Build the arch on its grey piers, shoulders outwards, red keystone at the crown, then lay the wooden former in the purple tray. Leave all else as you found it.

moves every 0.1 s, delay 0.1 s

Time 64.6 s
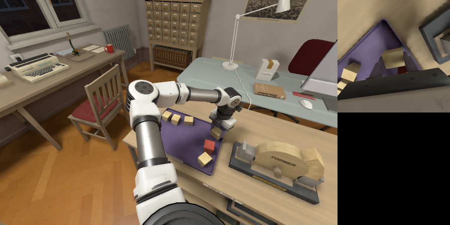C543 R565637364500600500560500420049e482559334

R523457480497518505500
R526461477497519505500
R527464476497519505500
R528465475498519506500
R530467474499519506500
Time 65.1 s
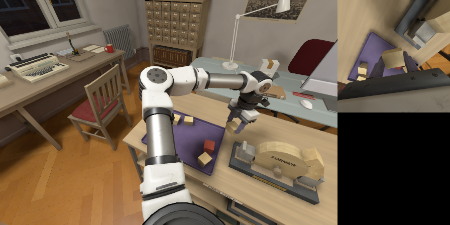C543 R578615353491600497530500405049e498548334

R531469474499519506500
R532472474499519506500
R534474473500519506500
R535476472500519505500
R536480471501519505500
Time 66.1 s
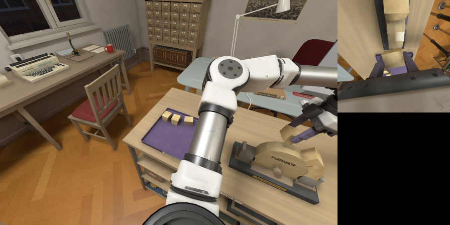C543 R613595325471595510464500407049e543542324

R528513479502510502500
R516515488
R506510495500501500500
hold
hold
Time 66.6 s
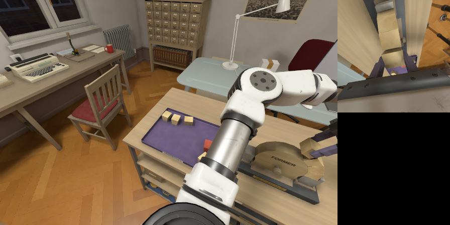C543 R623600317470594516453500412049e552545320

hold
R499504501
R498508501500501500500
R497510501
R497508501
R498506501
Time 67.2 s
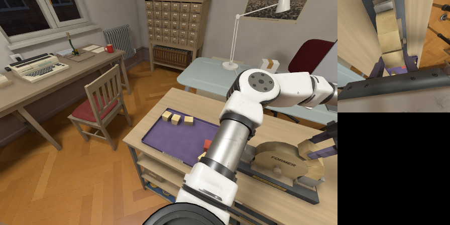C543 R623603317470594516453500412049e551546321

R499504501500500500514
R500502500
hold
hold
hold
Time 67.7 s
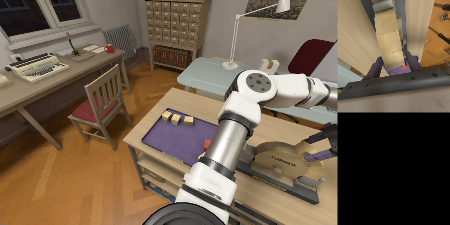C543 R622605317470594516453500412063e551547322

hold
R501489500
R499478501
R489471507
R476473516
R463482526501499501500
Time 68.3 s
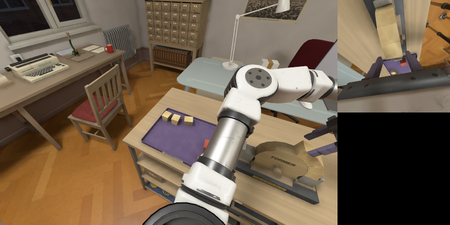C543 R618595320470594516452500412063e546542322

R454494531501499503500
R451503534502499504500
R451508534502498503500
R452512533502498503500
R452514533501499503500
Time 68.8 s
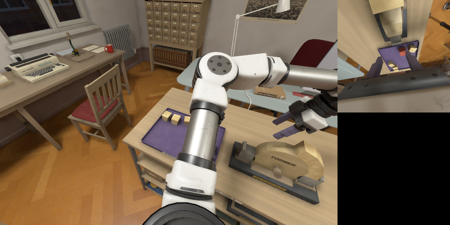C543 R594596337466592518455501411063e524539329

R453517532501499504500
R454520532502499504500
R455522531502499503500
R455523532501499503500
R455523532501498503500
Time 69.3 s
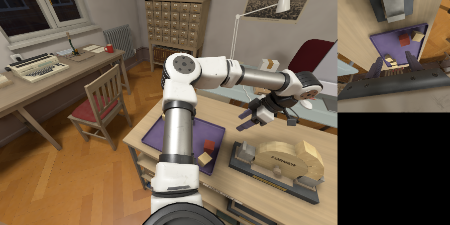C543 R573605351461590520456501410063e509541332

R456524531502498503500
R456524531502499503500
R456524531502499503500
R455523531501499504500
R456523531501499504500
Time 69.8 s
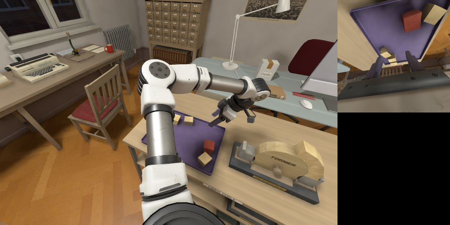C543 R549618369455587521458501409063e491546333

R456522532502499503500
R455522532502499503500
R454520533502499503500
R455519533501499503500
R456518533501499503500
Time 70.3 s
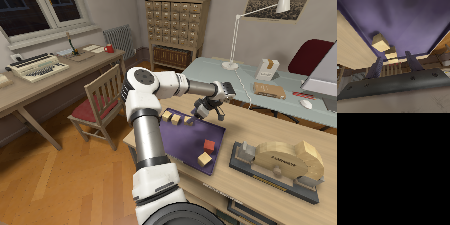C543 R526629385450584522460500408063e480551332

R458518530501499502500
R467516524
R477513516501500500500
R489507509
hold
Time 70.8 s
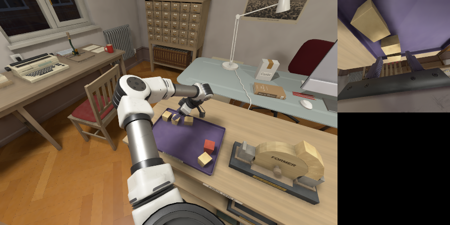C543 R511636396448583523461501408063e475555331

hold
hold
R501510500500501501500
R501520500
R501526500
R501523500
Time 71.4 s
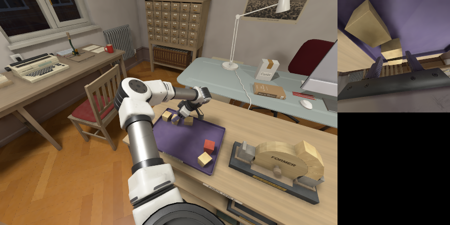C543 R511641396448582523460500408063e476557332

R501518499
R500511500
hold
hold
hold
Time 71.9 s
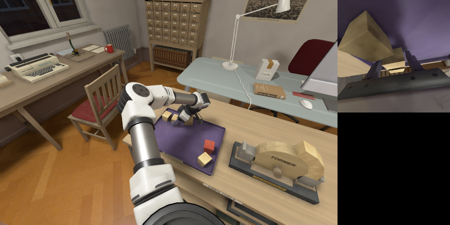C543 R511648396448582523460500408063e477561333

R500500500501500500475
hold
hold
hold
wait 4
R500489499
